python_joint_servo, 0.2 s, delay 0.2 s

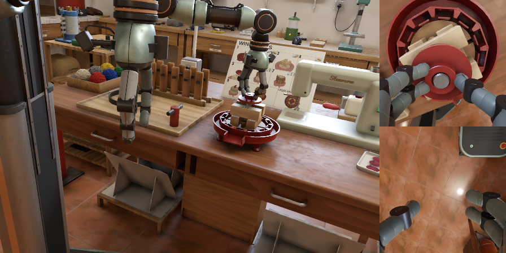R joints -30 6 138 0 -108 -89, 246 -271 278, 0 -9 -100, -5 99 -9, 54, tips 0 -36 145, 12 35 146, -12 35 146. L joints 18 8 70 7 -88 124, 513 307 169, 0 1 -100, 60 -80 -1, 27, tips 0 22 145, 12 -23 146, -12 -22 146. Torso joints 945. Base. Camera 345 -691 470, -3 91 -41, 99 6 8
right.servo_j([-0.528, 0.113, 2.413, 0.006, -1.886, -1.562])
right.gripper.move(0.054)
right.move_thumb(0.000, -0.036, 0.145)
right.move_index(0.012, 0.035, 0.146)
right.move_middle(-0.012, 0.035, 0.146)
left.servo_j([0.316, 0.147, 1.225, 0.129, -1.542, 2.163])
left.gripper.move(0.027)
left.move_thumb(0.000, 0.022, 0.145)
left.move_index(0.012, -0.023, 0.146)
left.move_middle(-0.012, -0.022, 0.146)
torso.move(0.945)
base.move(0.000, 0.000, 0.000)

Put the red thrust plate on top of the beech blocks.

right.servo_j([-0.529, 0.114, 2.413, 0.007, -1.885, -1.561])
right.gripper.move(0.055)
right.move_thumb(0.000, -0.037, 0.145)
left.servo_j([0.324, 0.141, 1.166, 0.122, -1.490, 2.158])
left.gripper.move(0.013)
left.move_thumb(0.000, 0.001, 0.136)
left.move_index(0.012, -0.006, 0.141)
left.move_middle(-0.012, -0.006, 0.141)
